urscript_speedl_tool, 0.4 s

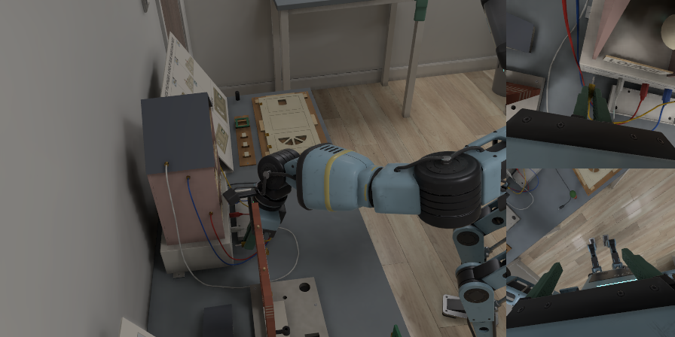R 324 347 961, 0 100 0, 27 0 96, 110. L -66 748 689, -37 93 -4, -10 0 100, 10. Camera 793, -5 62 78, 100 8 0

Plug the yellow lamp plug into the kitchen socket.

speedl(in_tool([0.000, 0.000, 0.000, 0.00, 0.00, 0.00]), a=5) # right
rq_move(0) # right
speedl(in_tool([0.009, 0.006, 0.004, -0.03, -0.01, 0.02]), a=5) # left
rq_move(255) # left
